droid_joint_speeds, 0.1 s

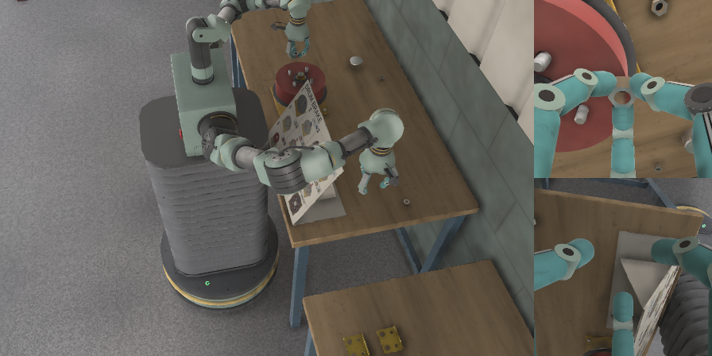R joints 152 54 -144 90 -95 112 5, 443 -429 324, 1 0 -100, -93 36 0, 50, tips 0 -33 147, 28 16 147, -28 17 146. L joints 79 64 -62 115 -139 138 96, 417 350 170, 0 0 -100, -15 99 0, 13, tips 0 14 146, 13 -7 146, -13 -7 146. Torso joints 337. Base. Camera -30 -1243 1518, 12 59 -80, 98 -20 0

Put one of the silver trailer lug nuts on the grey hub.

[-0.02, 0.03, 0.01, 0.04, -0.01, -0.04, 0.04, 0.65, 0.000, 0.000, 0.000, 0.000, 0.000, 0.000, 0.000, 0.000, 0.000, 0.04, -0.15, 0.00, 0.42, 0.16, 0.02, 1.82, 1.00, 0.000, 0.000, 0.000, 0.000, 0.000, 0.000, 0.000, 0.000, 0.000, 0.016, 0.000, 0.000, 0.00]
